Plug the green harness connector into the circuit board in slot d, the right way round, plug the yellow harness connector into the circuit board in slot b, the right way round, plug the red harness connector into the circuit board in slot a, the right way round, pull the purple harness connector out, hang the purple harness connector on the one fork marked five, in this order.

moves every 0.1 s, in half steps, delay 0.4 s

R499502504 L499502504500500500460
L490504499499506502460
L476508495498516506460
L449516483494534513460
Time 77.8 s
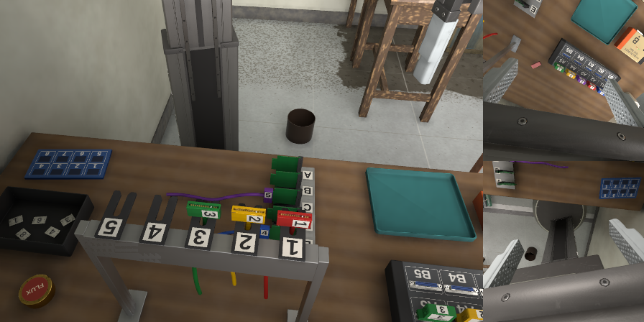C548 R465544392500600500402500479110e403470374 L566564340500600500598500521110e586484401

R497502503 L422524474492554523460
L398532463490570528460
L387534459489578532470e466542453
L380536460486582534500e457546448
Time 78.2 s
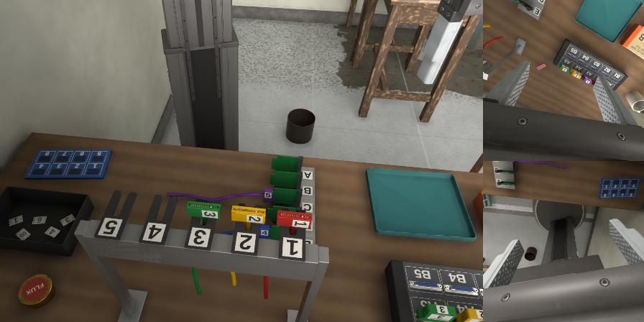C548 R465544392500600500402500479110e404470374 L564565339498600499599502516083e586484401

L380534460482582534500e451552446
L384536461476580535500e456560450
L392538463469576537500e463564454
L395540466462576537500
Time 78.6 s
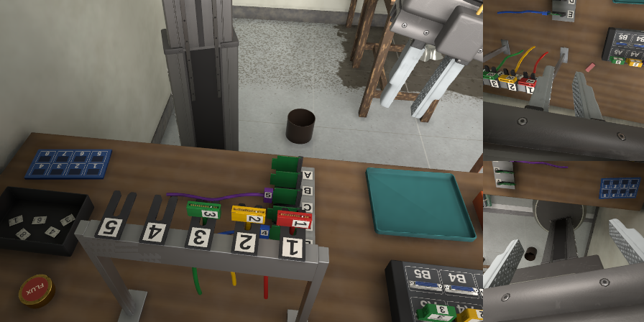C548 R465544392500600500402500479110e403470374 L543571331476597499591522464024e583490395

L400540465458574538500
L403538468458570538500
L407538469458566538500
L426530477467552530500
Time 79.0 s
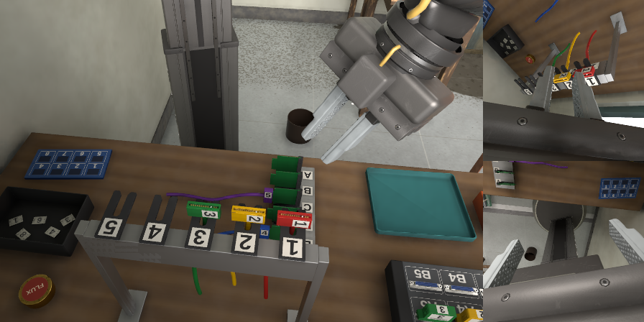C548 R465544392500600500402500479110e403470374 L520579322454589502551528419024e576500386

L448522487475536522500
L472510496486520513500
hold
hold
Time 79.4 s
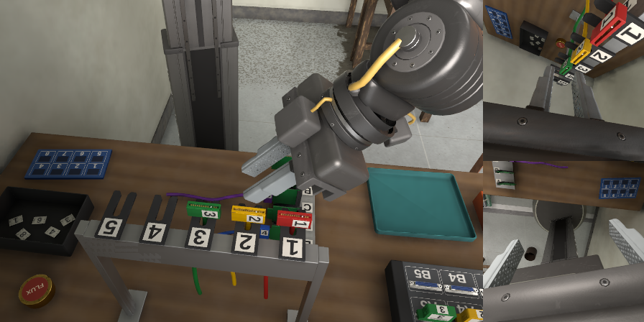C548 R465544392500600500402500479110e403470374 L501586315434575506500509400024e569514379

hold
hold
hold
hold
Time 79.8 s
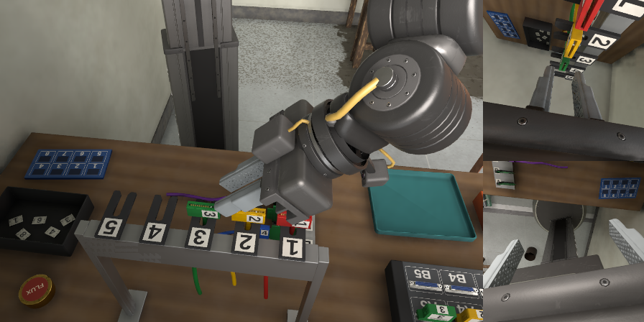C548 R465544392500600500402500479110e403470374 L496588314430571509487500401024e564521376

L498502506
hold
hold
hold
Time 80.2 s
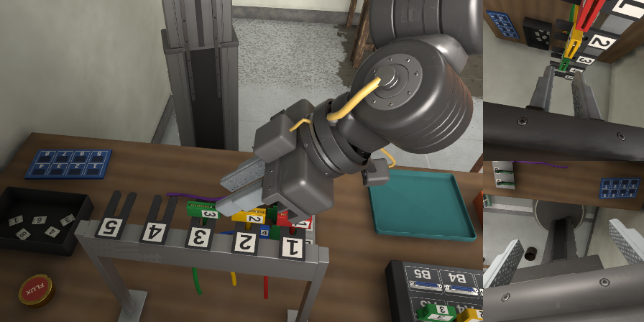C548 R465544392500600500402500479110e403470374 L496588314430571509487500401024e564521376

L496504505
L484516506
L469530506
L467532505
L473526507
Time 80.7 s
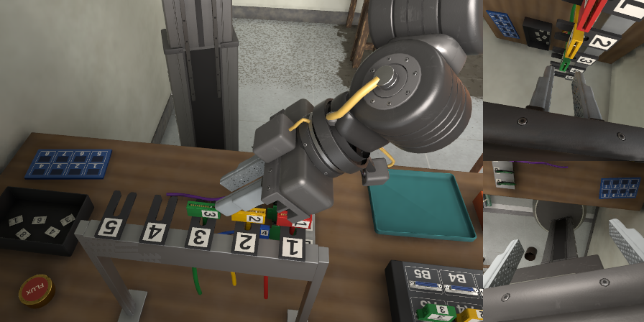C548 R465544392500600500402500479110e403470374 L496588314430571509487500401024e564521376

L481518507
L488514507
L492508506
hold
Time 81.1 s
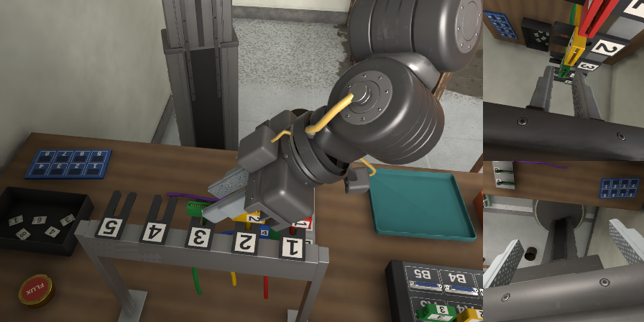C548 R465544392500600500402500479110e403470374 L491593314430571509487500401024e561524375

hold
hold
L501500504498500499476
hold
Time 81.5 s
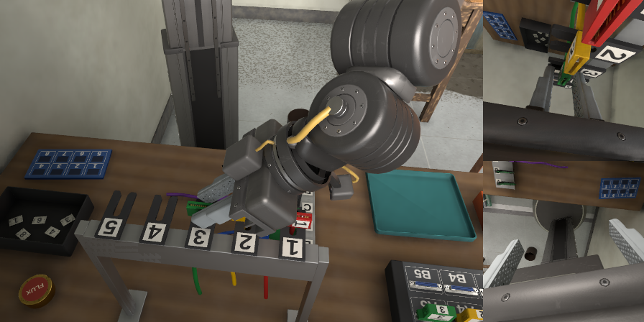C548 R465544392500600500402500479110e403470374 L488596315430571509487500401024e560526375

hold
L499502504
L499502504
hold
hold
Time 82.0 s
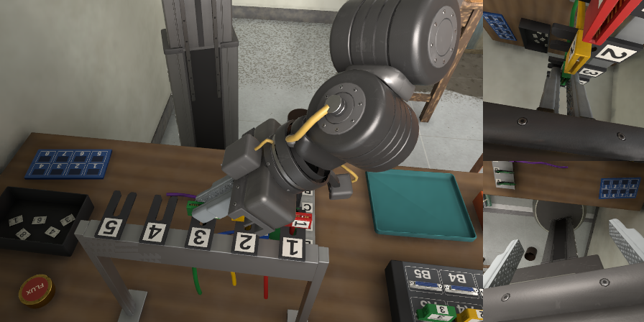C548 R465544392500600500402500479110e403470374 L488595315430571508487499401010e560525375

hold
L499498510
L501494519
L504494538
L507496556498502501500
L511502565489510501500
L513508564479522502500e534486512
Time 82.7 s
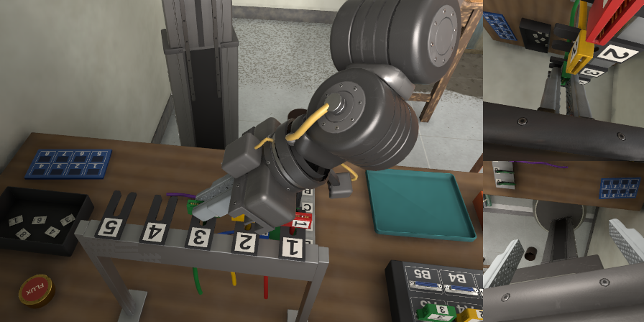C548 R465545392500600500402500479110e403470374 L488595315430571509487499401009e560525375

L516516561463538504500e528482512
L516522554450552507500e526496510
L518526553444558507500e529510508
L518528553442560506500e531516509
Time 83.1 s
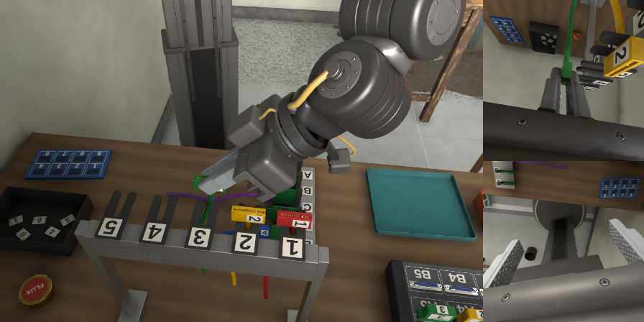C548 R465544392500600500402500479110e403470374 L490595326430571508483494402009e569521378

L520528554442560506500e531520509
L520528554442560506500e533526509
L518528553442558506500e532522511
L518528553441560508500e530528511
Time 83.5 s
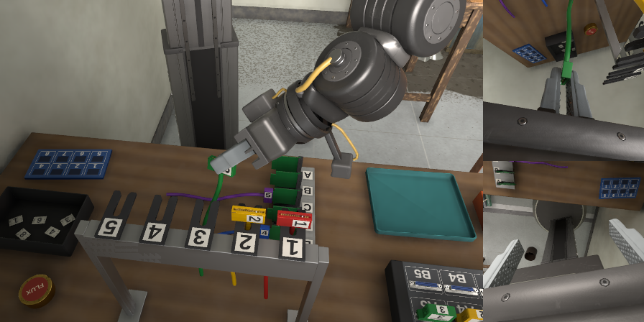C548 R464545392500600500402500479110e403470374 L494599337430571508452461422009e577518381

L517532549441560508500e528528510
L515536542441560508500e519532505
L512548530442560506500e512538501
L510554517442558506500e503546497
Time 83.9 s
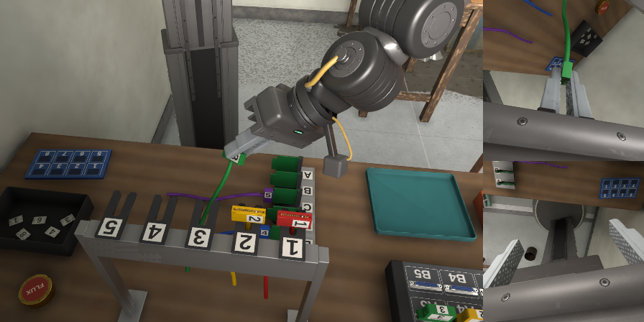C548 R465544392500600500402500479110e403470374 L497604346430571508432437463009e585521384

L507562512441558508500e501556496
L506562508440560508500e497556495
L508566509440560508500e497560497
L508564509440560508500e496560499
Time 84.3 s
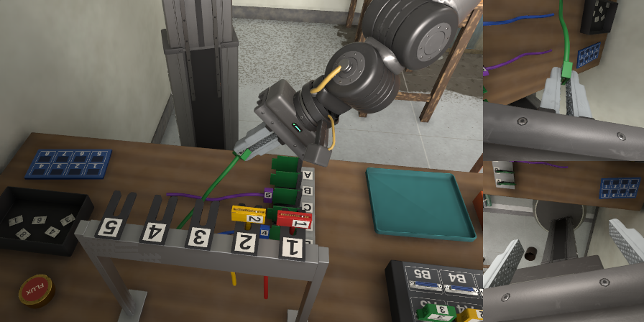C548 R465544392500600500402500479110e403470374 L501612354430570509432430521009e590526386

L507564510440558506500e496554501
L508562509440558508500e492548500
L507564510444556507500e490554499
L508566509450550507500e489560501
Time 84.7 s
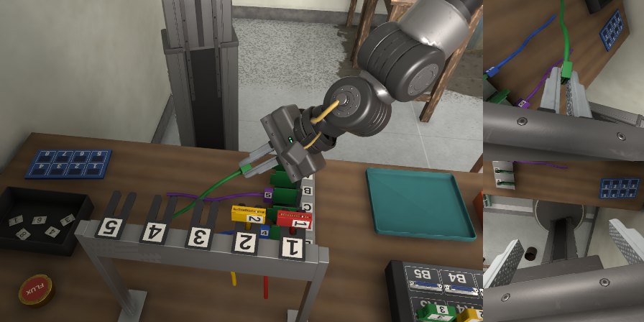C548 R465545392500600500402500479110e403470374 L503626355429570509460450577009e591537385

L513568506463536504500e489558503
L516568502479522502500
L518566501489510501500
L516560502e488552507
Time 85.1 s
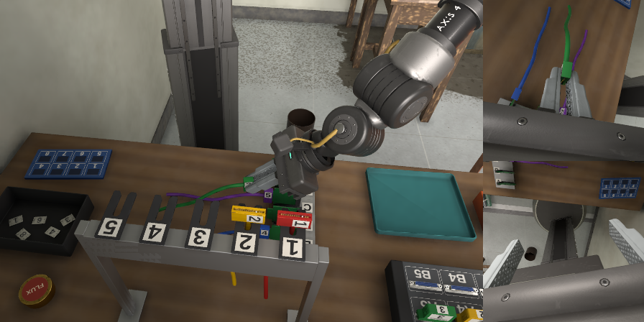C548 R465544392500600500402500479110e403470374 L504637357429570509494481598009e590547386

L514548502e493550510
L510536501
L506524500
L501516502
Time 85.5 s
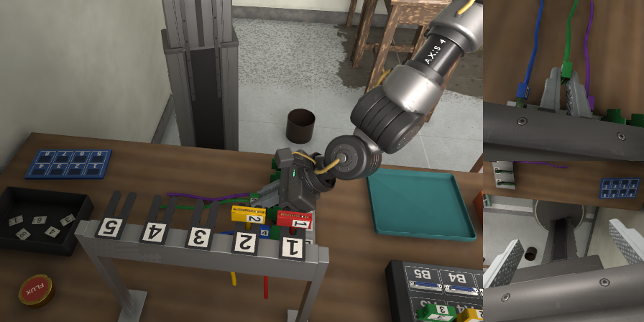C548 R465544392500600500402500479110e403470374 L508653357429570509513499599009e589557387

hold
hold
L499500502
hold
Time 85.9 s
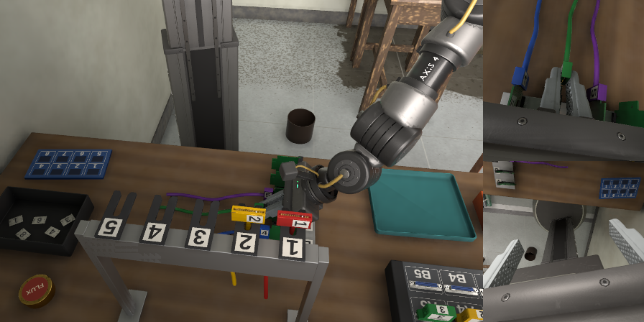C548 R465544392500600500402500479110e403470374 L510660357429570509512500599009e588564389

hold
L504500499498500499500
L507500498496502499500
L509500498
hold
L506500502
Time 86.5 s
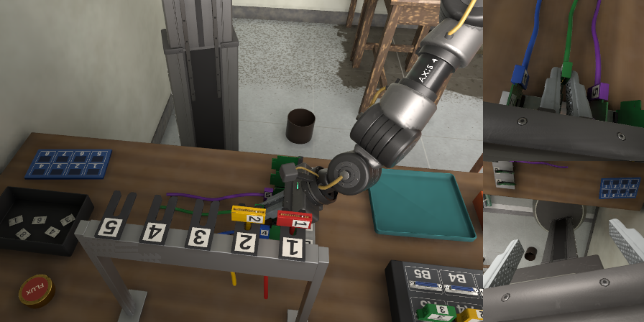C548 R465544392500600500402500479110e403470374 L510660357429570509512500599009e588565389

L506500502
L506502502
L510500501
L515500500
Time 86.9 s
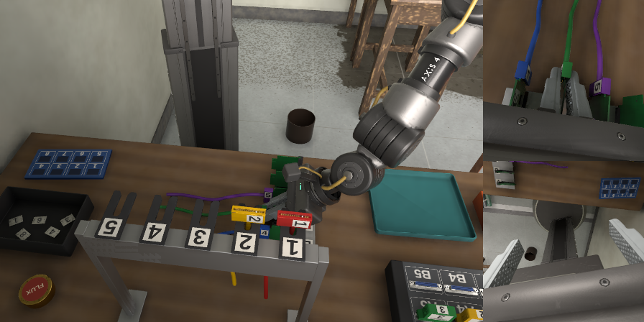C548 R465544392500600500402500479110e403470374 L511660356430571509513501599009e588564389

L516500501
L521500500499500496500
L525502499
L530500498
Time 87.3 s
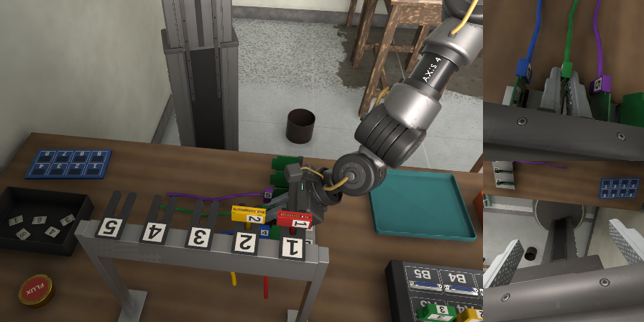C548 R464544392500600500402500479110e403470374 L512660356430570509513501599009e589564389

L532500499
L530500498499498496500
hold
hold
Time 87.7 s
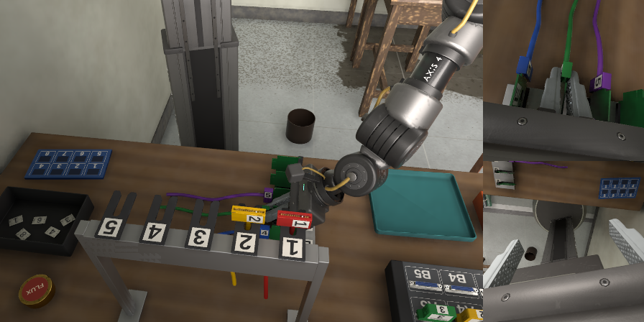C548 R464544392500600500402500479110e403470374 L513660356430571509514501599009e589564389

hold
hold
L519500499501498498500
L510500501
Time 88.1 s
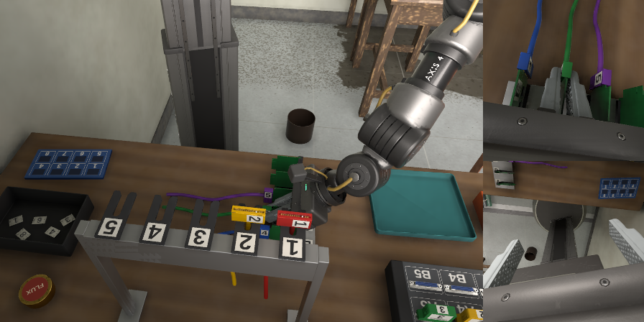C548 R464545392500600500402500479110e403470374 L514660356430571509514501599009e590564389

L502500501
L495500503500500500500
hold
L495500503
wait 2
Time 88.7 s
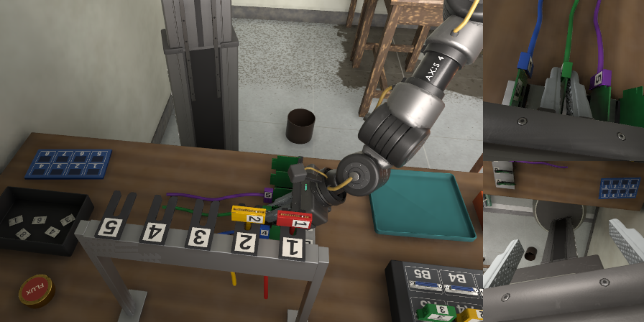C548 R464544392500600500402500479110e403470374 L514660356430571509513501599009e590564389

L493500502
L499500504 B500500500
hold
hold
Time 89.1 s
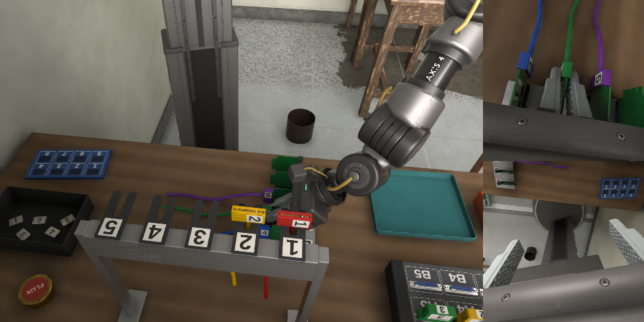C548 R465545392500600500402500479110e404470374 L514660356430571509513501599009e589564389

hold
L498500501500500500515
hold
hold
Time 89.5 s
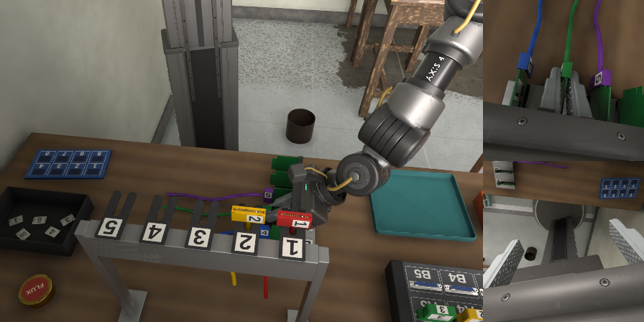C548 R465545392500600500402500479110e403470374 L514660356430571509513501599009e590564389

hold
hold
hold
hold
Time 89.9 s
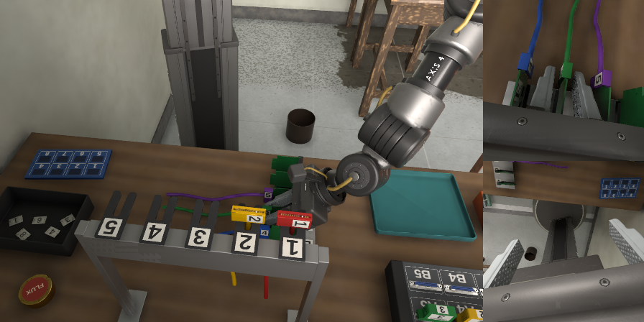C548 R465544392500600500402500479110e403470374 L514660356430571509513501599024e589564389

hold
L501488502
L504472501
L511448499502496499500
L517430499509490498500
L515414492524476496500
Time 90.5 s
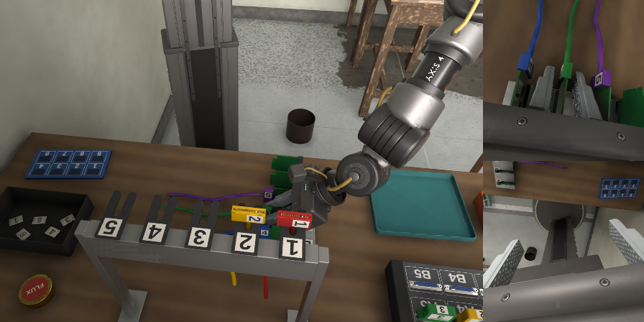C548 R465544392500600500402500479110e403470374 L514660356430571509513501599024e589564389

L507410490541460495500
L499404487556446493500
R497502503 L498400485564436493500
L494398484569430493500
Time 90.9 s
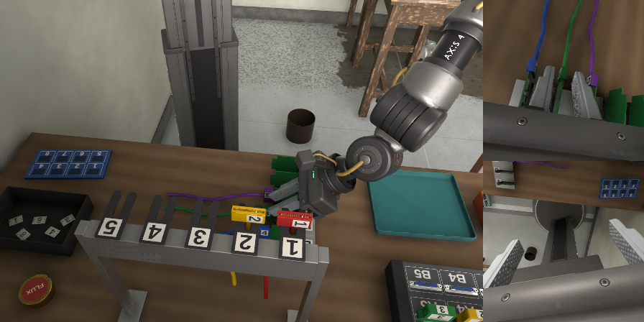C548 R465545392500600500402500479110e403470374 L516648355430571508508496600024e594557390

L494398484569430491500
L494396486569430491500
L494398484569430493500
L495410476569430493500
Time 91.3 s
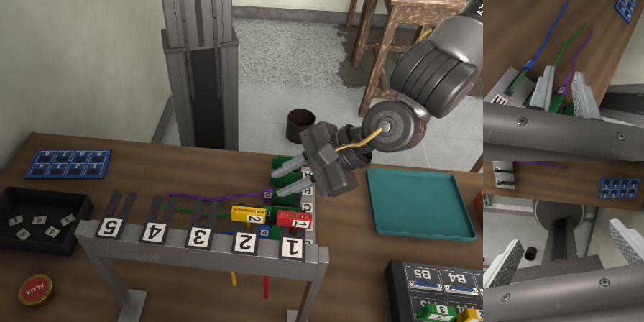C548 R465545392500600500402500479110e403470374 L517628351430571508469459586024e600548392

L491424464571430493500e473468478
L489442451571430493500e457476469
L486460440569432491500e439486460
L484472431569432491500
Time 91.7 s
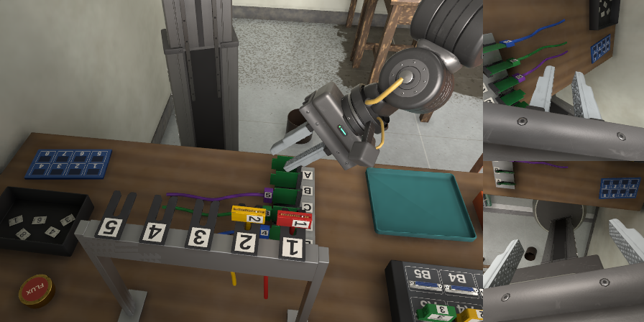C548 R465544392500600500402500479110e403470374 L516607348430571508435432533024e602540393

L485476429569430491500
L487474430567430492500
L486476434567430492500
L485476435565434491500
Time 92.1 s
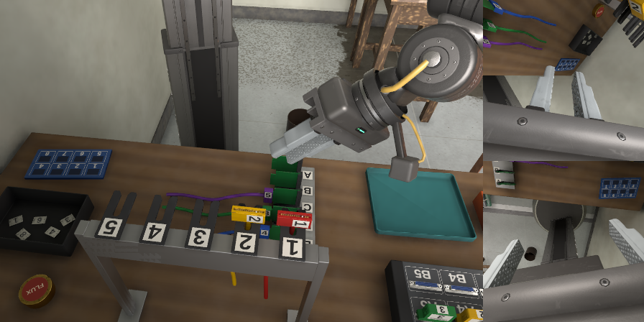C548 R465545392500600500402500479110e404470374 L514596336430571509431437465024e596535389

L485482442561440490500
L487484457546454492500
L491488474528468496500
L496494493513484498500
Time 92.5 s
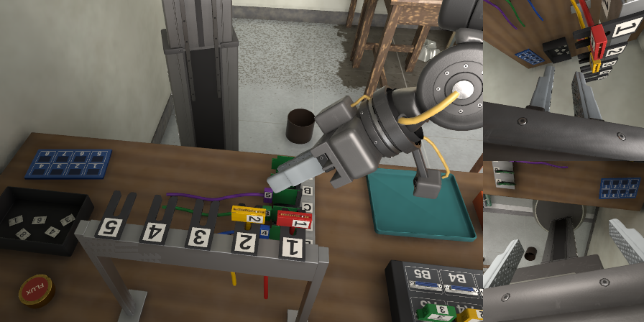C548 R465544392500600500402500479110e403470374 L512591321430570509460471413024e581533380

L500500506
hold
hold
hold
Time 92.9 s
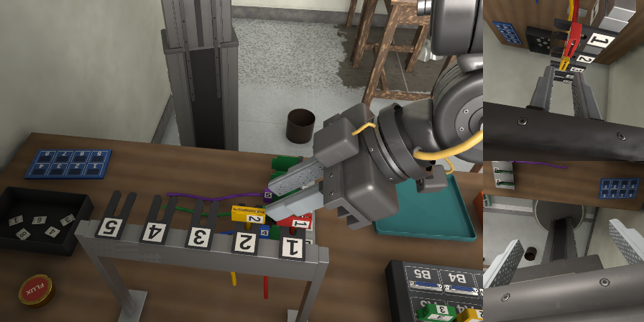C548 R464545392500600500402500479110e403470374 L509588312430571509487500401024e558529374

hold
hold
L496502513
hold
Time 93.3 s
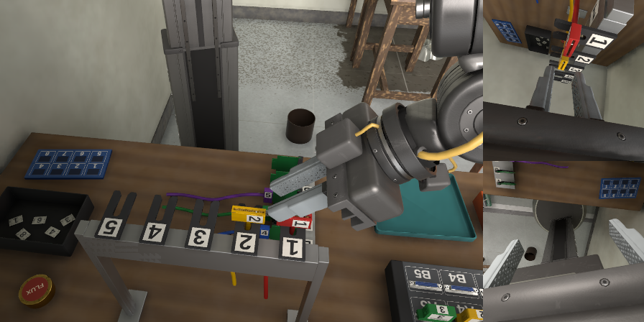C548 R465544392500600500402500479110e403470374 L510587312430571509487501401024e555529374

hold
L499502512
hold
hold
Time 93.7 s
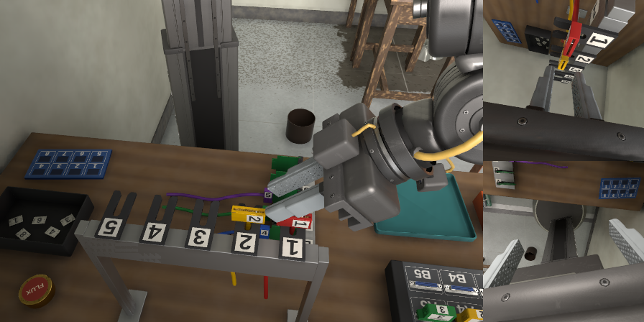C548 R465545392500600500402500479110e403471374 L509588312430571509487500401024e556529374

L488512513
L477524514
L471530515
L471530515
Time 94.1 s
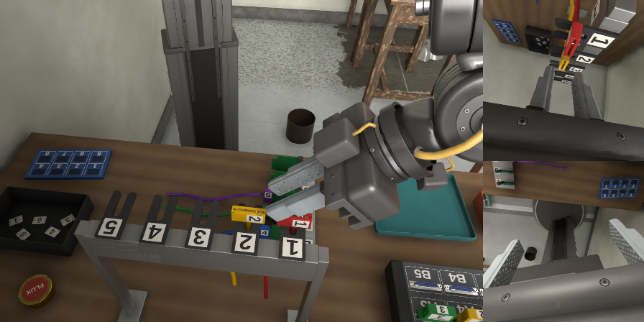C548 R465545392500600500402500479110e403471374 L510588312430571509487500401024e556529374

L475526514
L480522513
L486512513
L490510514
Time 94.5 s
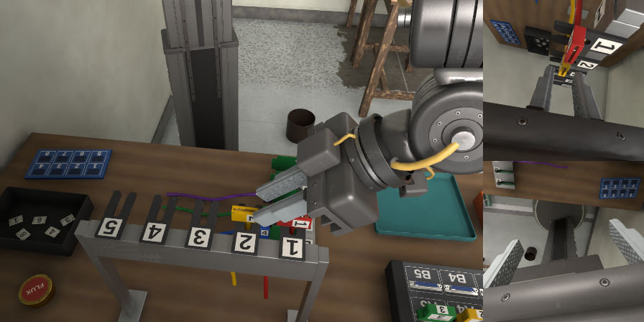C548 R465544392500600500402500479110e403471374 L506591312430571509487500401024e555532374

hold
hold
hold
hold
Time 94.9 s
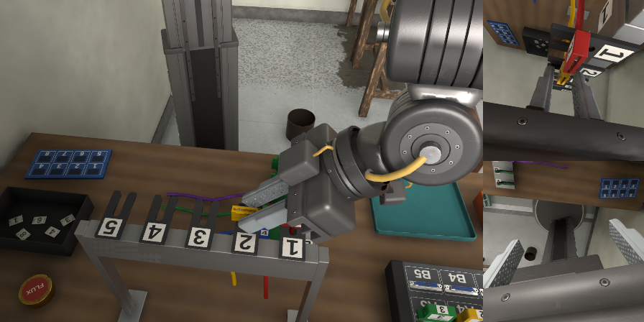C548 R465544392500600500402500479110e403471374 L502595313430571509487500401024e554535373

hold
L501500511
hold
L501500513
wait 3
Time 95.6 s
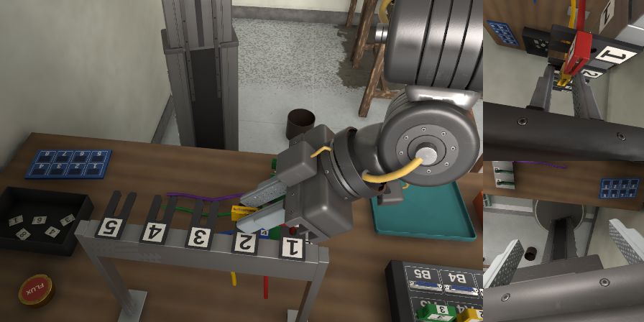C548 R465545392500600500402500479110e403471374 L502596313430571509487500401024e554535373

L499502512500500500476
hold
hold
hold
hold
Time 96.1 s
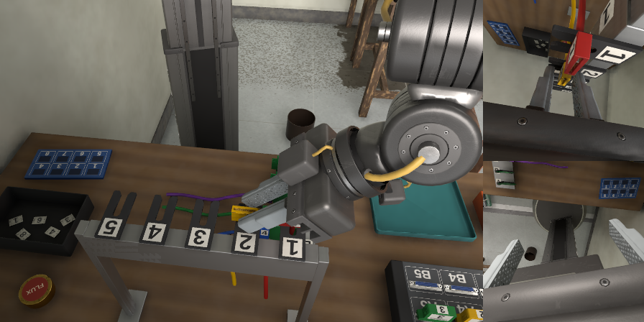C548 R465544392500600500402500479110e403471374 L502596313430571509487500401024e554535373

hold
hold
hold
L498498516
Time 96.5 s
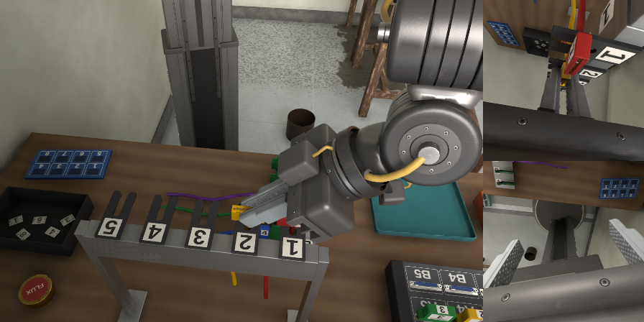C548 R465544392500600500402500479110e403471374 L502596313430571509487500401009e554535373

L499494527e528502504
L502496544e570514512
L505498562498502501500e590528520
L508504575489512503500e588538525
L507508577476524504500e577536530
L503518576463538506500
L501522571450550507500
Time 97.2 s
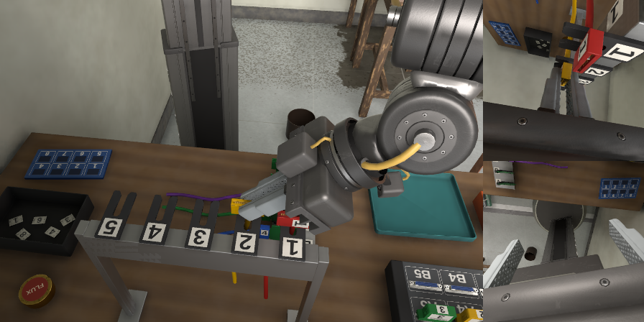C548 R464545392500600500402500479110e403471374 L502595316430571509487500401009e563536375

L501528569444558507500
L504528568442560506500
L503528570442560506500
L504526568441560508500
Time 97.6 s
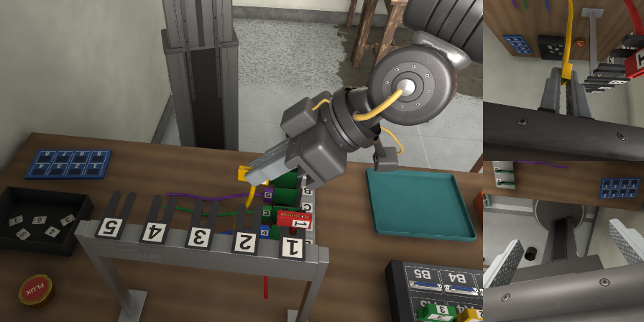C548 R465544392500600500402500479110e403470374 L504596330430571508473484405009e582544381

L503528570441560508500
L504528568442560506500
L502532565442560506500
L504536559442558506500
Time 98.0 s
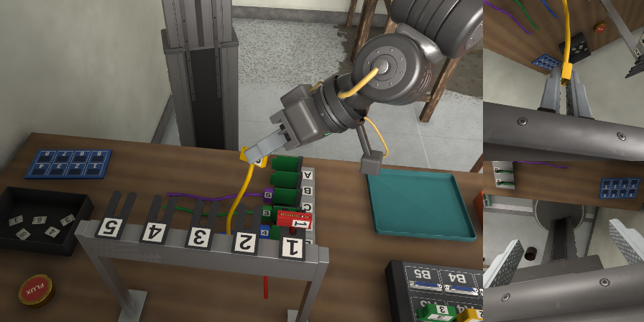C548 R465545392500600500402500479110e403470374 L505602343430571508441449438009e593548388

L502546551441558508500
L502554544441558508500
L501562540441560508500
L502562538442560506500
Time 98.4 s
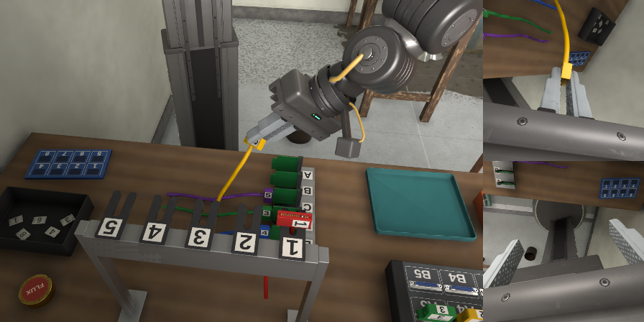C548 R465544392500600500402500479110e403470374 L506608357430571508429430493009e601551394

L502562536440558506500
L502562538440558506500
L502564538440558508500e500524508
L500564537442558506500
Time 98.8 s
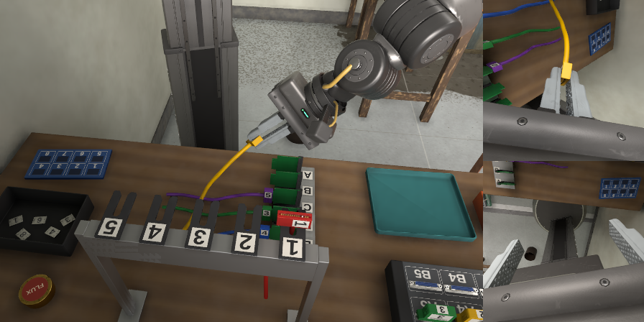C548 R465544392500600500402500479110e403470374 L506617365429570508439434543009e605556398

L503564534444556507500
L504564530450550507500
L510568522463536504500
L515570513479522502500
